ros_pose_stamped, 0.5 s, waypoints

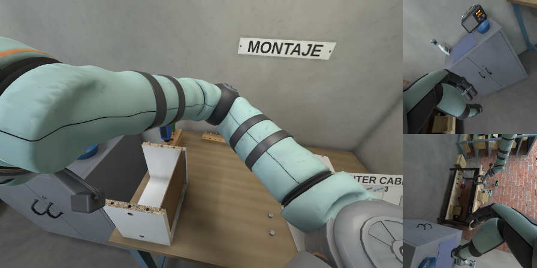R 348 110 389, 68 3 -73, -2 100 2, 53, tips 13 7 106, 20 73 105, 5 71 105. L 372 658 246, -1 1 -100, -95 32 1, 16, tips 12 -25 105, 20 -54 105, 5 -54 105. Base. Head -30 35. Camera 97 -40 584, 68 -41 -61, -50 -87 3
right_pose: {position: {x: 0.3484, y: 0.1104, z: 0.3891}, orientation: {x: -0.006, y: 0.931, z: 0.011, w: 0.365}}
right_gripper: {position: 0.0529}
right_thumb: {thumb_x: 0.0130, thumb_y: 0.0068, thumb_z: 0.1059}
right_index: {index_x: 0.0199, index_y: 0.0733, index_z: 0.1055}
right_middle: {middle_x: 0.0051, middle_y: 0.0713, middle_z: 0.1054}
left_pose: {position: {x: 0.3720, y: 0.6584, z: 0.2463}, orientation: {x: -0.583, y: 0.813, z: 0.005, w: 0.000}}
left_gripper: {position: 0.0162}
left_thumb: {thumb_x: 0.0124, thumb_y: -0.0248, thumb_z: 0.1048}
left_index: {index_x: 0.0199, index_y: -0.0536, index_z: 0.1052}
left_middle: {middle_x: 0.0053, middle_y: -0.0537, middle_z: 0.1055}
base: {forward: 0.0000, left: 0.0000, turn_left: 0.000}
head: {pan: -0.521, tilt: 0.612}

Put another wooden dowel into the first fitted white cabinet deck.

right_pose: {position: {x: 0.3848, y: 0.0451, z: 0.4624}, orientation: {x: 0.231, y: 0.931, z: -0.112, w: 0.259}}
right_gripper: {position: 0.0227}
right_thumb: {thumb_x: 0.0129, thumb_y: 0.0211, thumb_z: 0.1046}
right_index: {index_x: 0.0201, index_y: 0.0545, index_z: 0.1056}
right_middle: {middle_x: 0.0051, middle_y: 0.0556, middle_z: 0.1054}
left_pose: {position: {x: 0.3720, y: 0.6578, z: 0.2468}, orientation: {x: -0.583, y: 0.813, z: 0.006, w: 0.000}}
left_gripper: {position: 0.0161}
left_thumb: {thumb_x: 0.0126, thumb_y: -0.0248, thumb_z: 0.1048}
left_index: {index_x: 0.0199, index_y: -0.0541, index_z: 0.1051}
left_middle: {middle_x: 0.0053, middle_y: -0.0542, middle_z: 0.1055}
head: {pan: -0.520, tilt: 0.612}
